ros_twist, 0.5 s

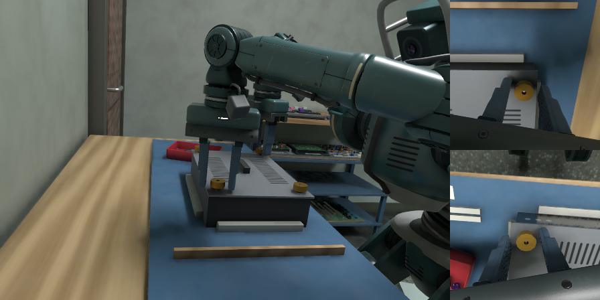R 384 -102 90, -1 0 -100, -30 96 0, 37. L 535 135 90, 0 0 -100, 97 -23 0, 37. Base. Camera 648 643 272, -22 -94 -24, -97 20 10

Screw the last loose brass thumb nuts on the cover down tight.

right_twist: {linear: {x: 0.000, y: 0.001, z: 0.000}, angular: {x: 0.01, y: 0.01, z: 2.12}}
right_gripper: {position: 0.037}
left_twist: {linear: {x: 0.000, y: 0.000, z: 0.000}, angular: {x: 0.00, y: 0.00, z: 2.12}}
left_gripper: {position: 0.037}
cmd_vel: {linear: {x: 0.000, y: 0.000}, angular: {z: 0.000}}
